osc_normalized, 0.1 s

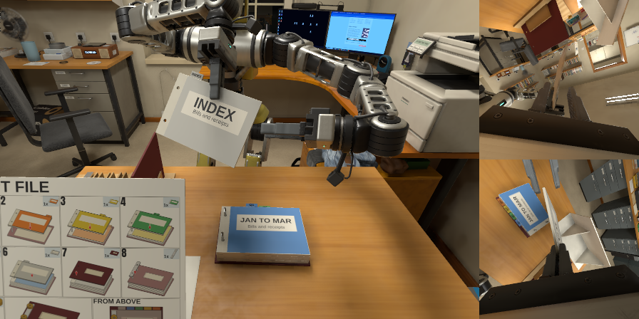R 493 145 1138, 58 13 -80, 81 -5 58, 3. L 535 275 1092, 2 -99 -11, 81 -5 59, 34. Base. Camera 995 362 1327, -80 -26 -55, -31 95 1

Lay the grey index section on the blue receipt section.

[0.000, 0.000, 0.000, 0.000, 0.000, 0.000, 1.00, 0.005, -0.039, -0.007, 0.000, 0.000, 0.000, 0.39, 0.000, 0.000, 0.000]
